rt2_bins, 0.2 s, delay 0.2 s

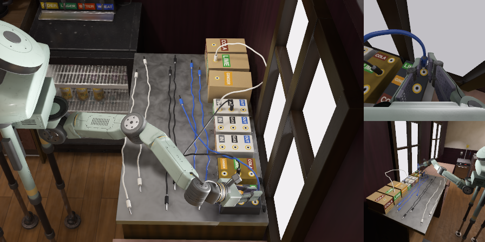R 980 -314 124, 84 29 -46, 35 -94 4, 15. Base. Camera 693 -1164 1433, 2 67 -74, 100 0 3

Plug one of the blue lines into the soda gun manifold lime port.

0 128 128 121 127 129 127 255 128 128 128
